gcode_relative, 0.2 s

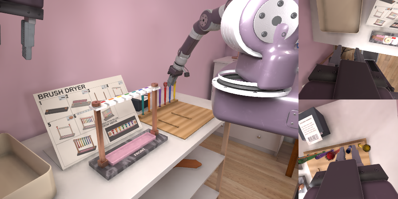R 592 -488 152, 42 -6 -91, -17 -99 -1, 23. L 468 409 447, 24 12 -96, -16 -97 -16, 42. Base. Camera 18 573 486, 54 -77 -35, -82 -57 -1

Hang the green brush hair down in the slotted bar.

T1 G91 G1 X-1.8 Y0.4 Z8.2 A0.0 B0.0 C0.0 S28.4
